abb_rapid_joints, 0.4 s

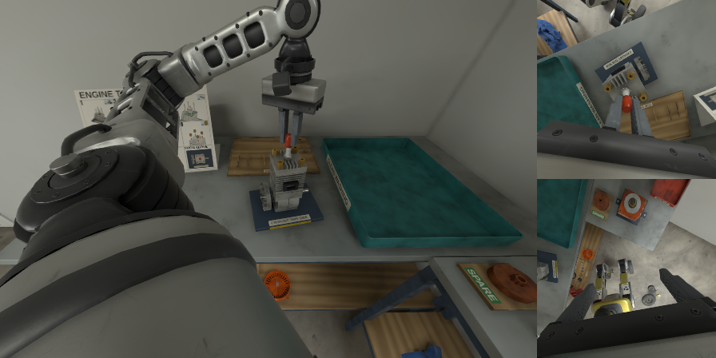R joints 157 40 -120 93 -41 106 -133, 346 -209 420, 0 0 -100, 0 -100 0, 110. L joints 99 75 -73 117 104 -111 -114, 347 328 237, 1 -1 -100, -36 93 -1, 16. Torso joints 361. Base. Head 53 42. Camera 91 66 441, 45 59 -67, 80 -60 0
T_ROB_R: MoveAbsJ [157.4,39.6,-119.6,93.0,-40.7,106.5,-132.9], vmax, fine, tool0;
T_ROB_R: g_MoveTo 110.0;
T_ROB_L: MoveAbsJ [99.0,75.0,-73.0,117.1,104.4,-110.9,-113.5], vmax, fine, tool0;
T_ROB_L: g_MoveTo 16.0;
Set_torso [360.8];
Set_base [0.0,0.0,0.0];
Set_head [52.9,42.1];

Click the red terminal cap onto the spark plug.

T_ROB_R: MoveAbsJ [157.4,39.5,-119.6,92.9,-40.7,106.5,-132.9], vmax, fine, tool0;
T_ROB_L: MoveAbsJ [98.8,74.2,-73.2,117.3,104.4,-111.1,-112.5], vmax, fine, tool0;
T_ROB_L: g_MoveTo 9.4;
Set_base [-0.2,0.1,0.0];
